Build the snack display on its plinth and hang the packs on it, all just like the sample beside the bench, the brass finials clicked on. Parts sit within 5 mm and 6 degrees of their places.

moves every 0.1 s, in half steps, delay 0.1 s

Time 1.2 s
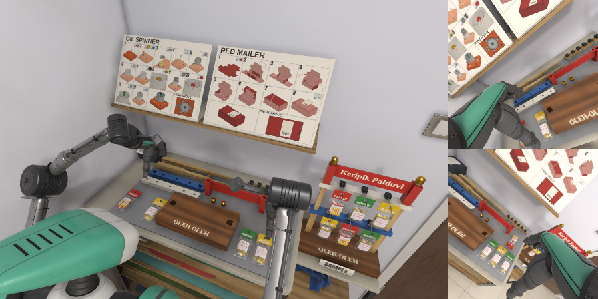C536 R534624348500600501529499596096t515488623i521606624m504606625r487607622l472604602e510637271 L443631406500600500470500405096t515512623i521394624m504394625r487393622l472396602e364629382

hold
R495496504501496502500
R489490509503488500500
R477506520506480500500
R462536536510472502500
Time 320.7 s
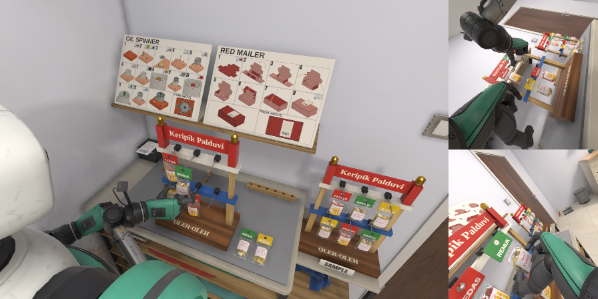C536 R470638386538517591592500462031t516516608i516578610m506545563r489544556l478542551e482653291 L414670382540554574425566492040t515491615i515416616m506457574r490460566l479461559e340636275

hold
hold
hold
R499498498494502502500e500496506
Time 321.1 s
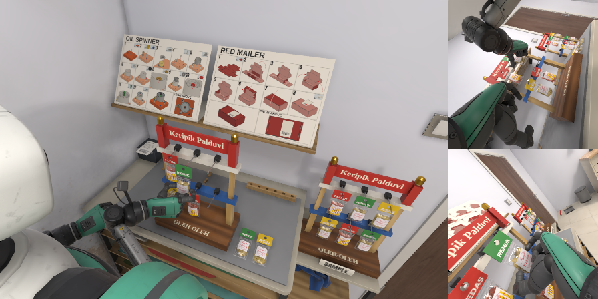C536 R470637386538516591593500462031t516516608i516578610m506545563r489544556l478542551e483652293 L414670381540554574425566492040t515491615i515416616m506457574r490460566l479461559e340636275

R497496500493502504500e501494513
R500496506495502504500e505492517
R505500512e509492519
R506502516e511492519
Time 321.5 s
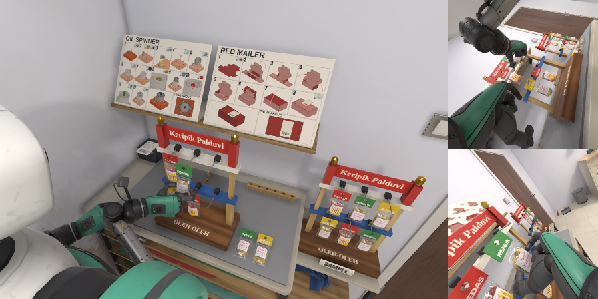C536 R470637387538520590592501461031t516516608i516578610m506545563r489544556l478542551e483651295 L414670382540554574425566492040t515491615i515416616m506457574r490460566l479461559e340636275

R507504517e513492518
R510504521e512490516
R510504521e512488516
R510502521e511488519
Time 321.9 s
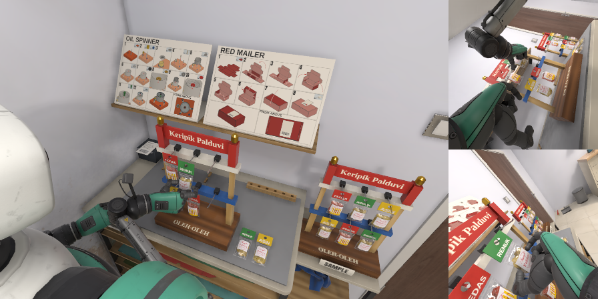C536 R472638391539520590592501461031t516516608i516578610m506545563r489544556l478542551e486649299 L414670382540554574425566492040t515491615i515416616m506457574r490460566l479461559e340636275

R509502519e511490519
R507502517e512490516
R505500512e509492513
R502498506
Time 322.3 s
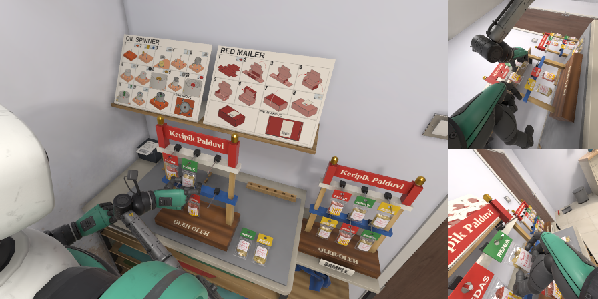C536 R474638395539520590592501460031t516516608i516578610m506545563r489544556l478542551e488646303 L414670382540554574425566492040t515491615i515416616m506457574r490460566l479461559e340636275

R501500502
hold
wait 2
R502500499500498497500
R502502499
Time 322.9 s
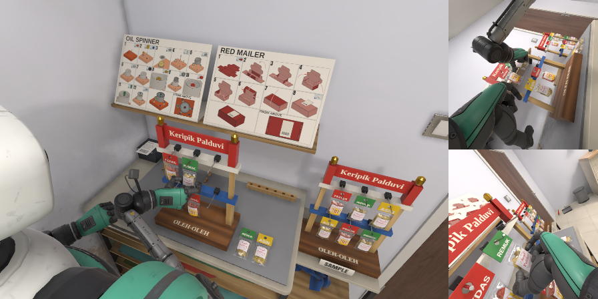C536 R474638396538520590592501461031t516516608i516578610m506545563r489544556l478542551e489646304 L414670382540554574425566492040t515491615i515416616m506457574r490460566l479461559e340636275

R500504500t501505500i500495499
R500504500t500502500i500498500
Rt500499501i500501501
Rt499498502i500501503
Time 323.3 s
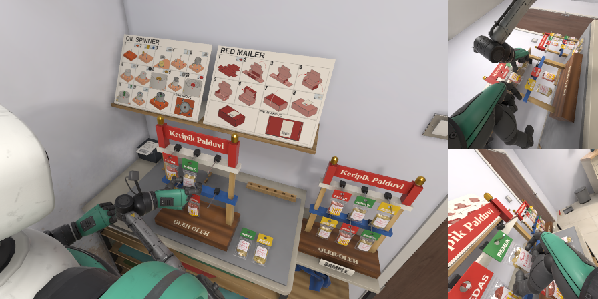C536 R474639396538519590592500461031t516516608i516578610m506545563r489544556l478542551e489646303 L414670382540554574425566492040t515491615i515416616m506457574r490460566l479461559e340636275

Rt499498503i500502504
Rt500495507i500504507m500499502r500499502l500499501
Rt500496505i500504504m500499505r500498503l501499504
Rm500500506r500498506l501497504
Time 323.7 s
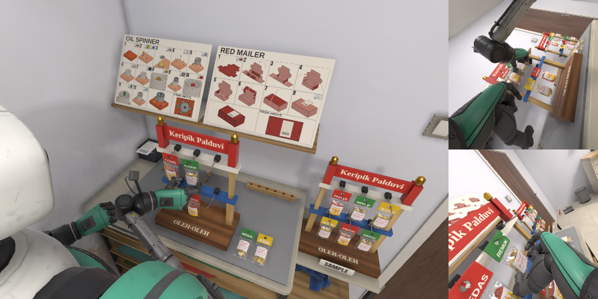C536 R474639396538520590592500461035t515513612i515581615m506545563r489543557l478541551e489646303 L414670382540554574425566492040t515491615i515416616m506457574r490460566l479461559e340636275

Rt500498501i500502500m500500506l501499505
Rt500498501m500500506r500500504
Rm500499505r500500502l500500503
Rr500500502
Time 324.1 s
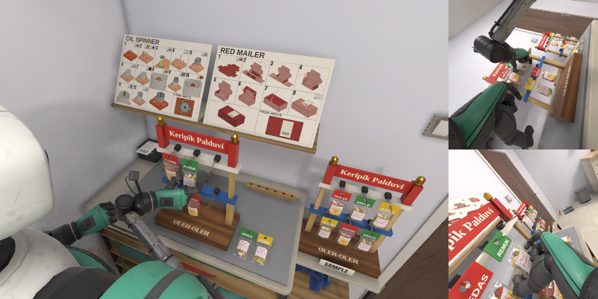C536 R474639396538520590592500461040t515510616i515585617m506544571r490541562l478539557e489646303 L414670382540554574425566492040t515491615i515416616m506457574r490460566l479461559e340636275

Rr500500502l500500502
Rl501500502
Rr500499501
hold
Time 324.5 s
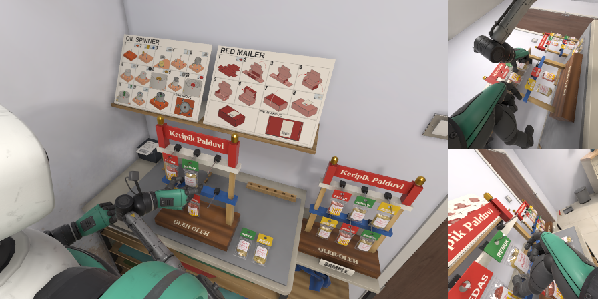C536 R474639396538520590592500461040t515509616i515585617m506543574r490541565l478539559e489646303 L414670382540554574425566492040t515491615i515416616m506457574r490460566l479461559e340636275

R500498497t500500499i500499499r500499501
R493494483e494508487
R485492465e485518471
R483492454498500501500e481522460
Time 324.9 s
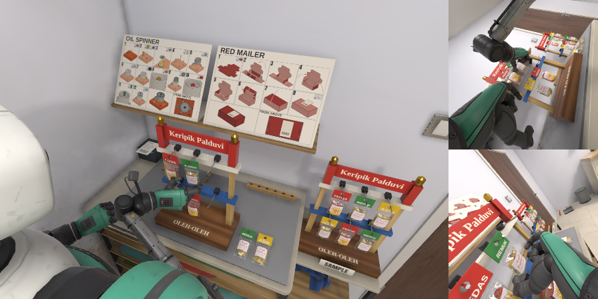C536 R474639394538520590592500461040t515509616i515584616m506543574r490540566l479539560e489647302 L414670382540554574425566492040t515491615i515416616m506457574r490460566l479461559e340636275

R489496448495498504500e482524452
R519518452490494506500e498530428
R557546458485488510500t500499502i500503503e531530414
R575560461482484513500t500495507i500507509
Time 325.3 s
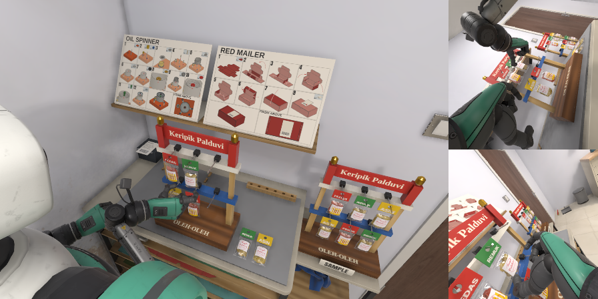C536 R473640384535525590593501464040t515509615i515584616m506543574r490540566l479539560e486653291 L414670382540554574425566492040t515491615i515416616m506457574r490460566l479461559e340636275

R578564461484484512500t500488509i500513509e561512409
R576566460484486512500t498486506i500514504e549504404
R572568461484486512500t502488502i500511500
R571570462481486511500t501492499
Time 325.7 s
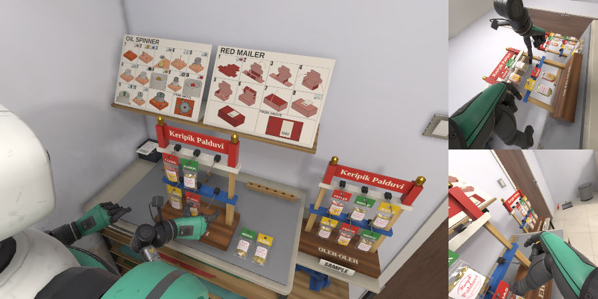C536 R489654375521539590597506474058t515497624i515598625m506543574r490540566l479539560e498656270 L415670382540554574425566492040t515491615i515416616m506457574r490460566l479461559e340636275

R570572465478488511500t501496499
R570570471472492511500
R568566475468496509500t499499500e541480474
R559554483464500508500e531486496
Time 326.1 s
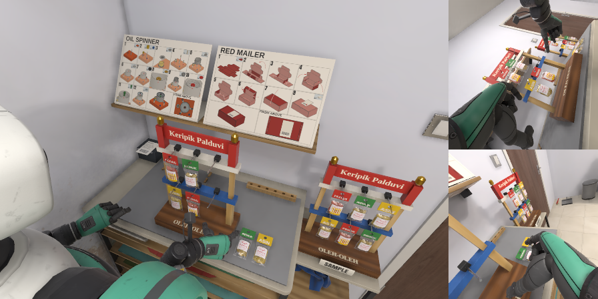C536 R504670368509554583598511482069t516490623i515604624m506543574r490540566l479539560e510652256 L414670381540554574425566492040t515491615i515416616m506457574r490460566l479461559e340636275

R552542492463502506500e519494515
R547530499463506506500e508500530
R544524502461508505500e503502540
R542518506461508505500e501502550
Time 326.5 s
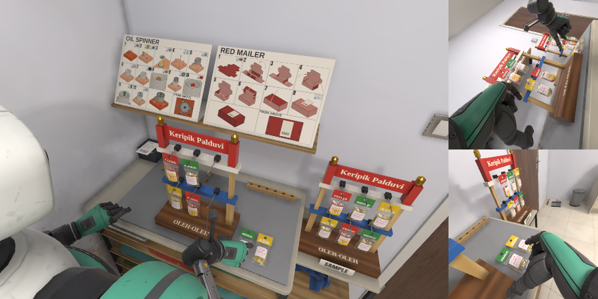C536 R516681364507575566597511478069t515489624i515604624m506543574r490540566l479539560e515650258 L414670382540554574425566492040t515491615i515416616m506457574r490460566l479461559e340636275

R545516509463508503500e502500554
R548514509463508503500e503496556
R550514509464508505500e506492556
R555516508464508505500
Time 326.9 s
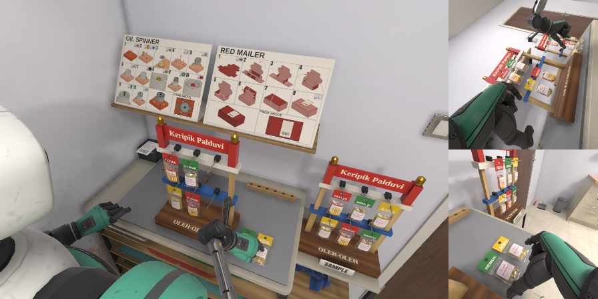C536 R525685365507590542595506470069t515489624i515604624m506543574r490540566l479539560e515650269 L414670382540554574425566492040t515491615i515416616m506457574r490460566l479461559e340636275

R559520507463508506500
R559524507463506506500
R558530505466506506500
R545534503473504505500
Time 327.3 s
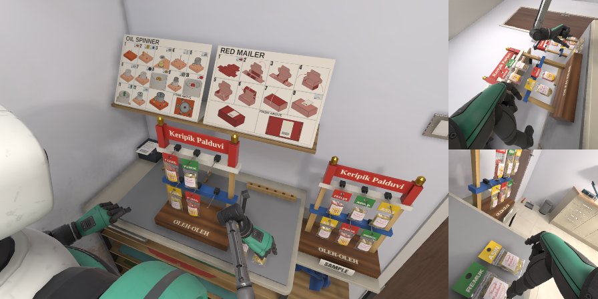C536 R538690365504599515593502463069t515489624i515604624m506543574r490540566l479539560e517647282 L414670382540554574425566492040t515491615i515416616m506457574r490460566l479461559e340636275

R530534501483502505500
R513522499491500502500
hold
R500500500
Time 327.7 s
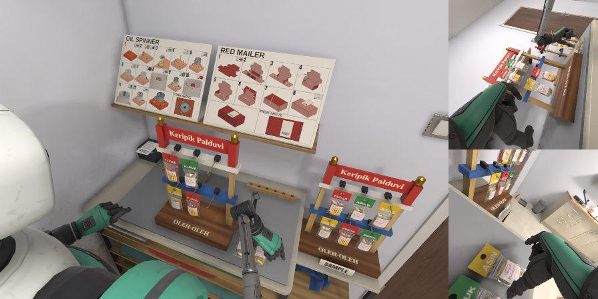C536 R544697365501600500592500462069t515489624i515604624m506543574r490540566l479539560e517644289 L414670382539554574425566492040t515491615i515416616m506457574r490460566l479461559e340636275

hold
hold
hold
hold
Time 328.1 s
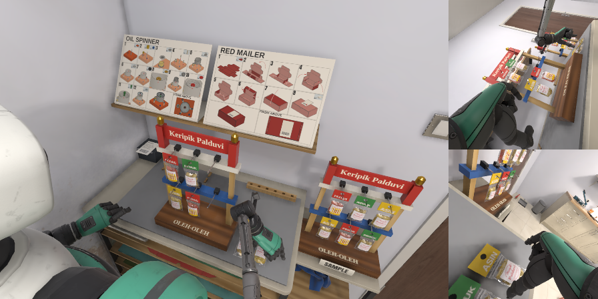C536 R544697365501600500592499462069t515489624i515604624m506543574r490540566l479539560e517644289 L414670382540554574425566492040t515491615i515416616m506457574r490460566l479461559e340636275

hold
hold
hold
hold
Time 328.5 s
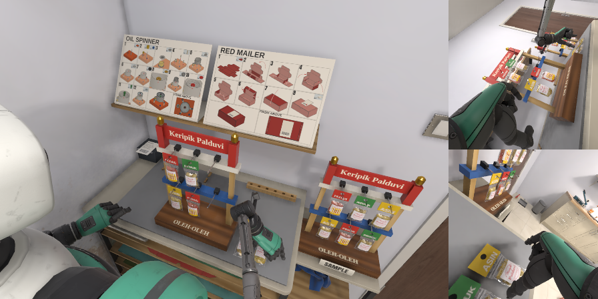C536 R544697365501600500592499462069t515489624i515604624m506543574r490540566l479539560e517644289 L414670382540554574425566492040t515491615i515416616m506457574r490460566l479461559e340636275

hold
hold
R507498502502500506500
R512498505504500510500
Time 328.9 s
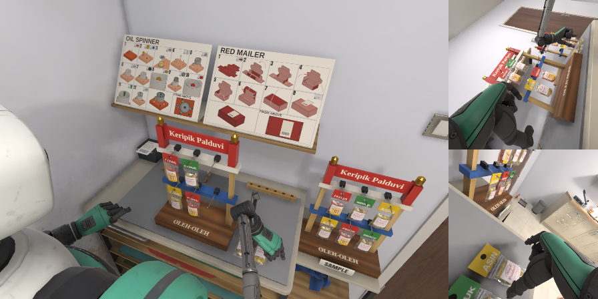C536 R544697365501600500592499462069t515489624i515604624m506543574r490540566l479539560e517644289 L414670382540554574425566492040t515491615i515416616m506457574r490460566l479461559e340636275

R510510502
R504524499
R502528499501500502500
R504524499
